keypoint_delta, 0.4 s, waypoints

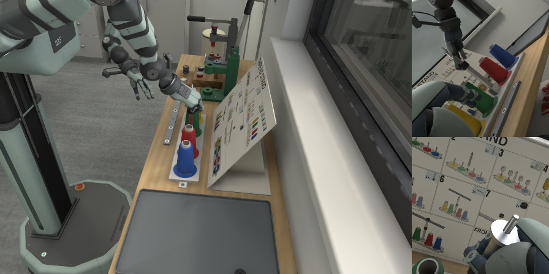R -9 514 797, 11 88 47, 93 8 -35, 0, tips 25 44 97, 18 43 103, 5 54 106, -8 37 46. L -200 594 967, 34 87 -36, -61 50 62, 81, tips 13 11 103, 20 -89 104, 5 -89 105, -8 -34 56. Base. Camera 1430, 4 62 78, 100 -7 0

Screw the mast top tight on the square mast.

R502499492486502497486504497t500498500i500502501m500502500r500500500 L500500499499499501499499501t500500500i500500500m500500500r500500500 B500500500
